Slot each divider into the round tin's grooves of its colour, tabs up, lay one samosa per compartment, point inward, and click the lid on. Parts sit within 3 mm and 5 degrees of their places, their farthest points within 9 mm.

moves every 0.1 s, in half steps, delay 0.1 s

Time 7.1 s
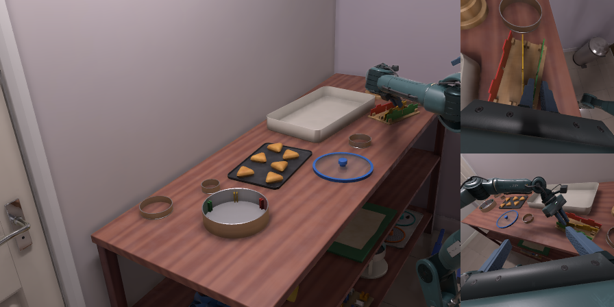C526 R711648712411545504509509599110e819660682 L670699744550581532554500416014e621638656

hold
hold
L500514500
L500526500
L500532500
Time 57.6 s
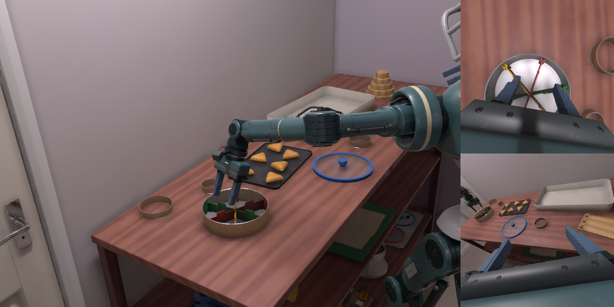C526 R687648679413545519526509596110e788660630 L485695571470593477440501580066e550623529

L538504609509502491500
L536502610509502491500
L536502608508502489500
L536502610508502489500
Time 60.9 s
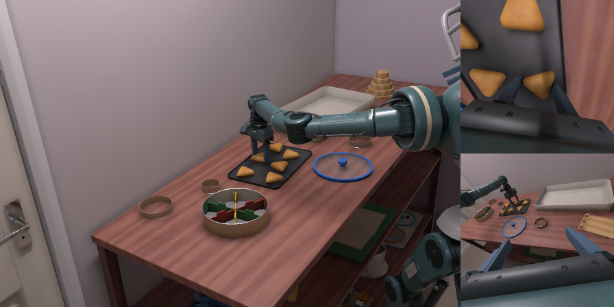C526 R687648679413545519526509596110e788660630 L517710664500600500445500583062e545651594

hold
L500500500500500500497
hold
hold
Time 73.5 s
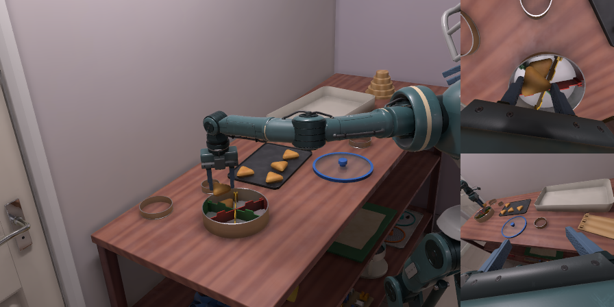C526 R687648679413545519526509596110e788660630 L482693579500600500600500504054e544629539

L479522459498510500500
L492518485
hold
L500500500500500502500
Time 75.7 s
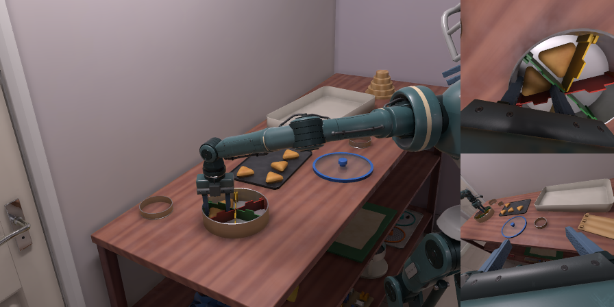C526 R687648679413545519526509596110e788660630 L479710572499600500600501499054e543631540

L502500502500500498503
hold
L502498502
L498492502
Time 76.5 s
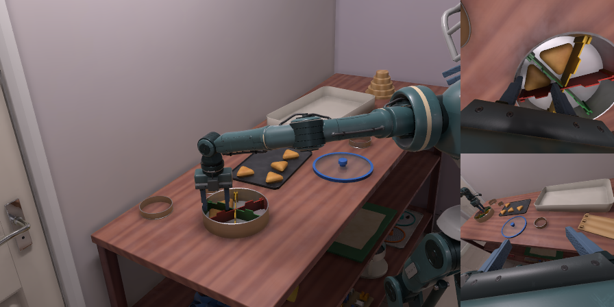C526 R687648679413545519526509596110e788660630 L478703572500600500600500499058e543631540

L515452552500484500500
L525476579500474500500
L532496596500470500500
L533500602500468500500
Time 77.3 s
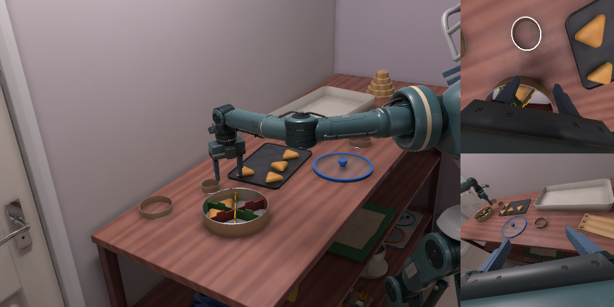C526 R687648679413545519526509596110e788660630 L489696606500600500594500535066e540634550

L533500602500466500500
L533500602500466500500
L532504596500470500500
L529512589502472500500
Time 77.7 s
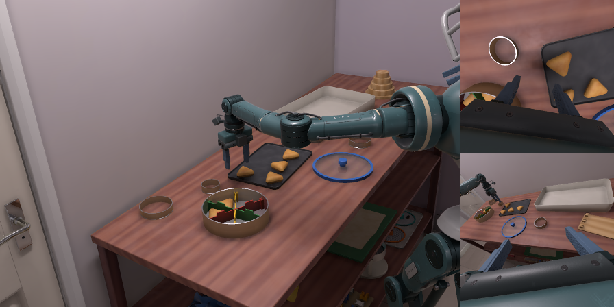C526 R687648679413545519526509596110e788660630 L496696628500600500583500556066e539639563

L521522566502478500500
L512532537500488500500
L504530512
L500516502
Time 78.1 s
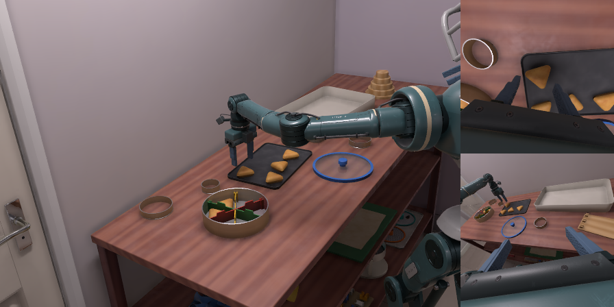C526 R687648679413545519526509596110e788660630 L500701639500600499575500567066e539644575

L500504500
hold
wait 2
L500512498
L497522496
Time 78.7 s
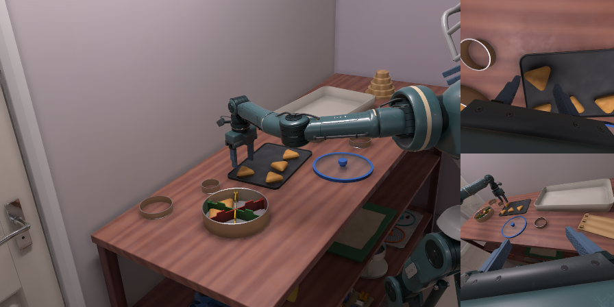C526 R687648679413545519526509596110e788660630 L500702639500600500575500566066e539644575

L497528496e500500500
L500528498e500498500
L500524498
L500522498
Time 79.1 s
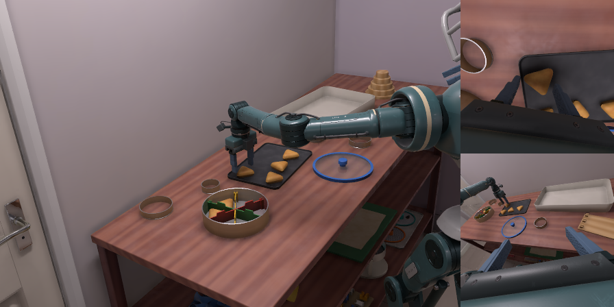C526 R687648679413545519526509596110e788660630 L500707639500600500575500566066e539644575

L500514500
hold
hold
L500500500500500500497
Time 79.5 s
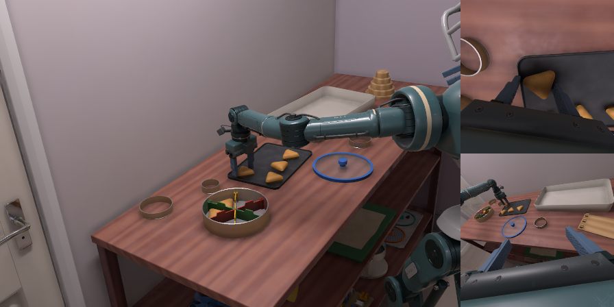C526 R687648679413545519526509596110e788660630 L500710638500600500575500566066e539645575

hold
hold
L500500500500500500497
hold
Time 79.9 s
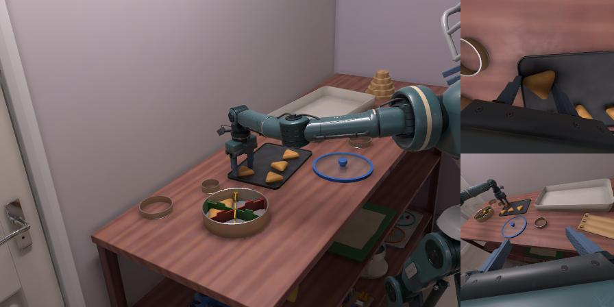C526 R687648679413545519526509596110e788660630 L500710638500600500575500566060e539645576

L500500500500500500497
hold
L500498500500500500497
hold
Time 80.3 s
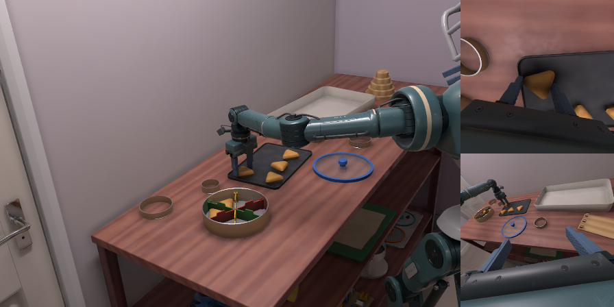C526 R687648679413545519526509596110e788660630 L500710638500600500575500566056e539645576

hold
L500500500
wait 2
L500478500
L500454498
L500426486500496500500
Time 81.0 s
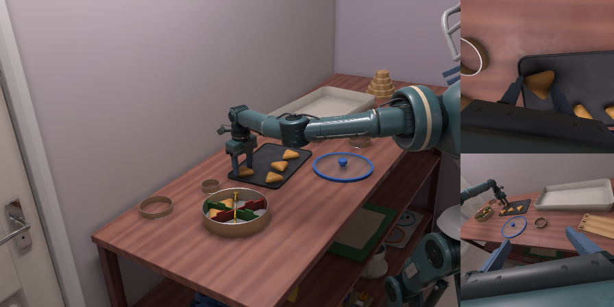C526 R687648679413545519526509596110e788660630 L500709638500600499575500566055e539645575

L501414467500494500500
L502436435500490500500
L501466407500486500500
L502490390500482500500
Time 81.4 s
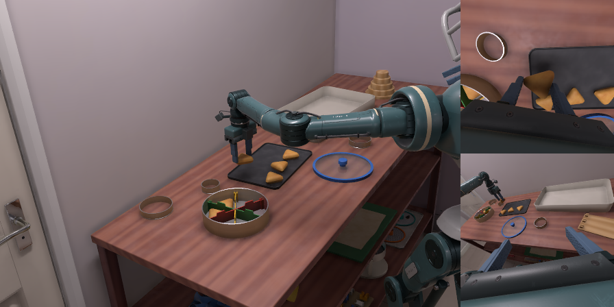C526 R687648679413545519526509596110e788660630 L500694631500600500572500569055e539640567

L502498388500482500500
L502500388500482500500
L502500386500482498500e530470408
L502500386502482498500
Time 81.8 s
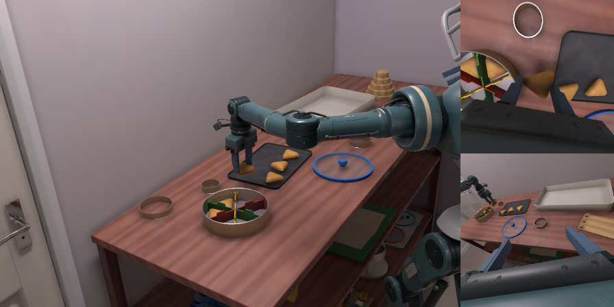C526 R687648679413545519526509596110e788660630 L500692608499600500562501578055e542632545

L501502396502482498500
L502514425498488500500
L501524455498494500500
L501518482
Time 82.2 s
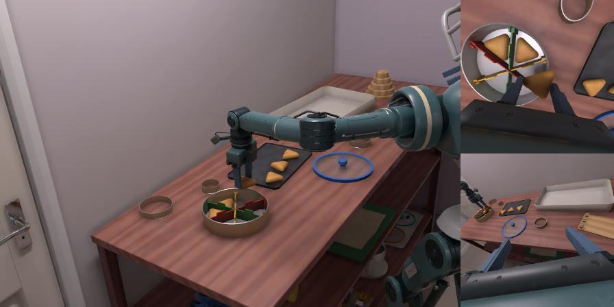C526 R687648679413545519526509596110e788660630 L501693587500600500552500585055e548627530

L499506494
hold
hold
hold
L500514500
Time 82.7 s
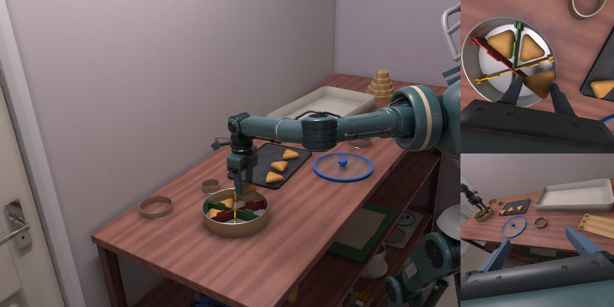C526 R687648679413545519526509596110e788660630 L501696585500600500552500586055e549626529

L500528498
L500538498
L500540500
L500540500
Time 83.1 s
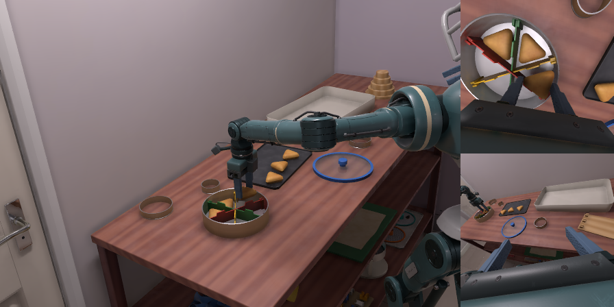C526 R687648679413545519526509596110e788660630 L501701584500600500552500586055e548627530

L500538500
L500530500
L498520498
L497510494
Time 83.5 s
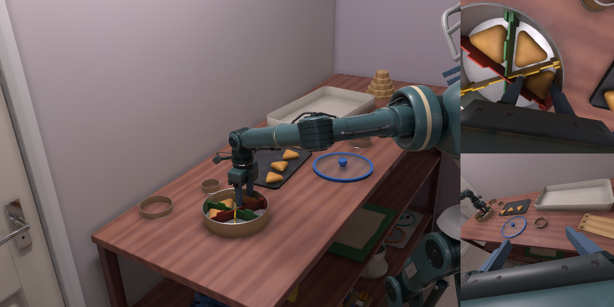C526 R687648679413545519526509596110e788660630 L501709585500600500552500586055e547627532

L497504494
L497502494
Le501508496
hold
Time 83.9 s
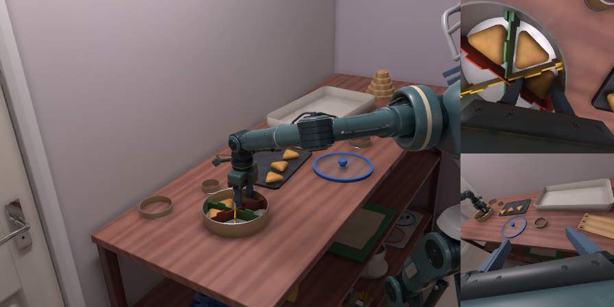C526 R687648679413545519526509596110e788660630 L500710584500600500552500586055e547628532

hold
L497502496
L497502494
hold
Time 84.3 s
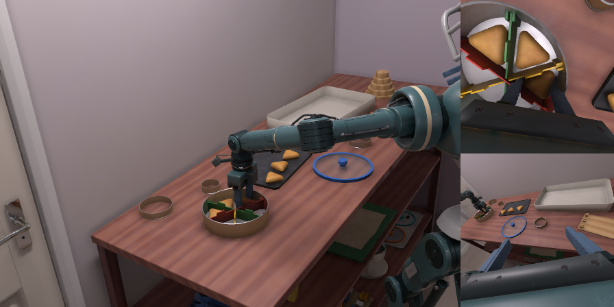C526 R687648679413545519526509596110e788660630 L500710584500600500552500586055e547629532

hold
L497502496500500500503
hold
hold
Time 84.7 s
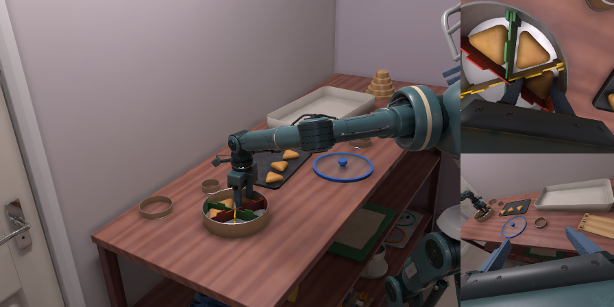C526 R687648679413545519526509596110e788660630 L500710584501600500552499586057e547629531

L498500498
L500494502
L503478504
L503458504500500502508
L508442513
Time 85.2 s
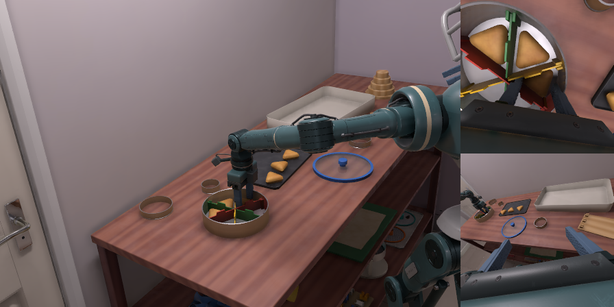C526 R687648679413545519526509596110e788660630 L500708584501600500552499586058e548628531

L515430528500504500500
L529442554498510500500
L543472580498514502500
L550492597498518502500
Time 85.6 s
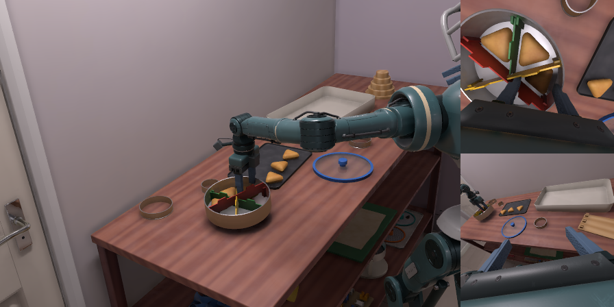C526 R687648679413545519526509596110e788660630 L503697590501600500554499584064e548627531

L550496597498518502500
L554494597500518502500
L554494599502518500500
L554496599502518500500
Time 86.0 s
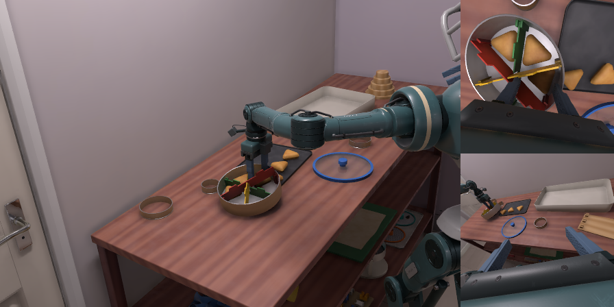C526 R687648679413545519526509596110e788660630 L514696609500600499564501577064e543630541

L553496599502518500500
L554496599502518500500
L552496597502518500500
L551502591502518500500
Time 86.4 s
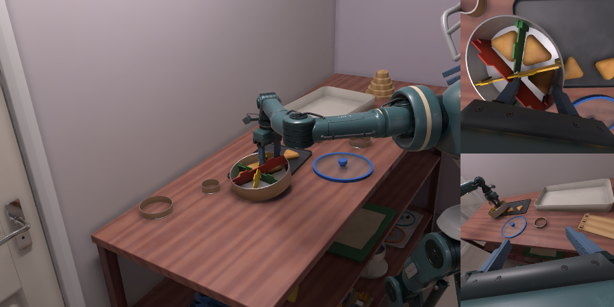C526 R687648679413545519526509596110e788660630 L525696629500600499573501568064e539636556

L545510580502516500500
L531524556502512500500
L515540530
L503542506498502500500
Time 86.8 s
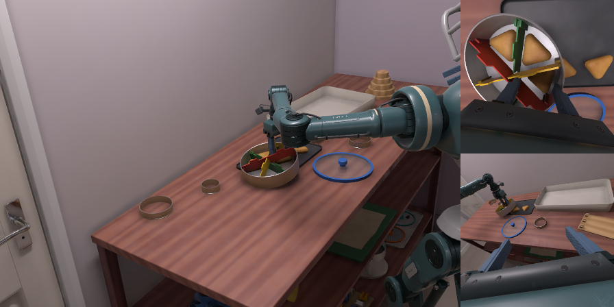C526 R687648679413545519526509596110e788660630 L535697646500600501580500560064e539642571

hold
hold
hold
hold
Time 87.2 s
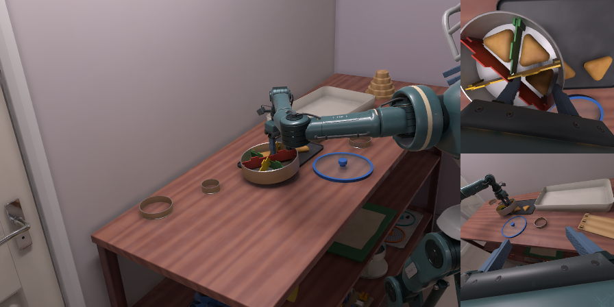C526 R687648679413545519526509596110e788660630 L535698648500600502581499559064e539643572

hold
hold
hold
hold
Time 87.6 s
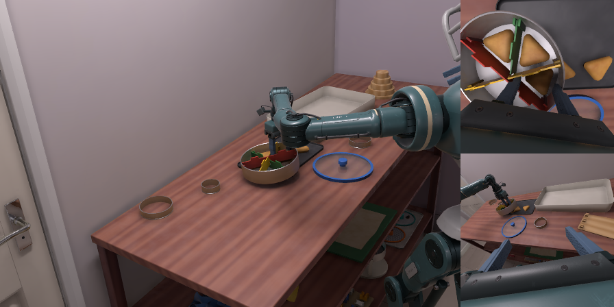C526 R687648679413545519526509596110e788660630 L535699648500600503581499559064e539643572

hold
hold
hold
hold
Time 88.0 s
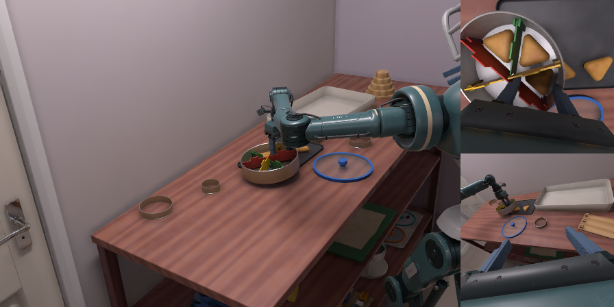C526 R687648679413545519526509596110e788660630 L535699648500600502581499559064e539643572

hold
hold
hold
L486526500
L473526508e501502520
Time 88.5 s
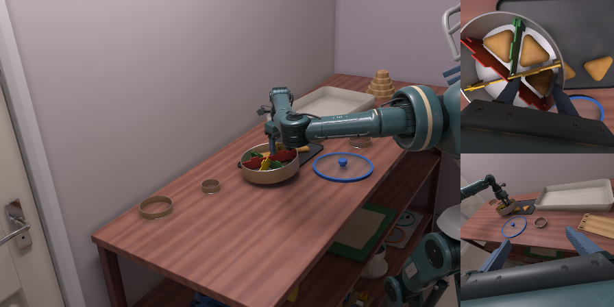C526 R687648679413545519526509596110e788660630 L535699648500600502581499559064e539643572

L458526519496502501500
L453526524496502501500
L457528521496502501500
L464528516
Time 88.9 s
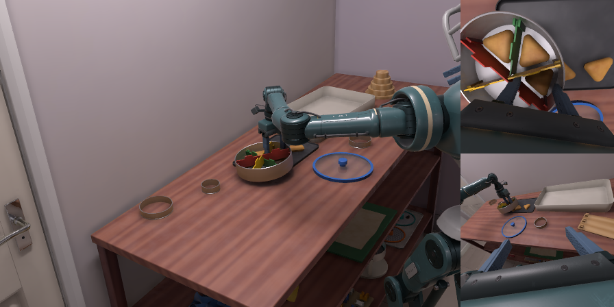C526 R687648679413545519526509596110e788660630 L529699653500600502581499558064e540644578

L477526506
hold
hold
hold
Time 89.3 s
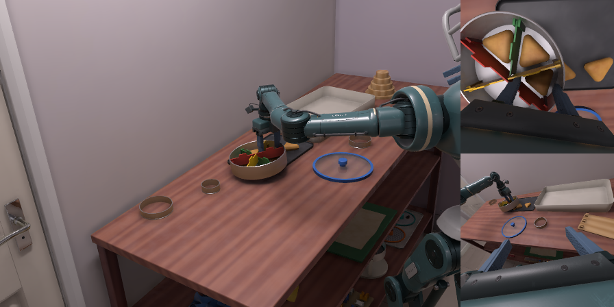C526 R687648679413545519526509596110e788660630 L525699656500600502582499557064e540644582

L493514493
L493502493
L495490495497500505500
L497480494499500508500
L500472498500500512500
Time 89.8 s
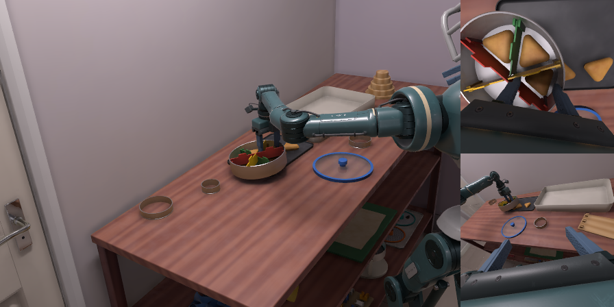C526 R687648679413545519526509596110e788660631 L525698656500600500582499557064e540644582

L502470500500500514500
L504476501500500514500
L504480501500500512500
L502486500499500508500
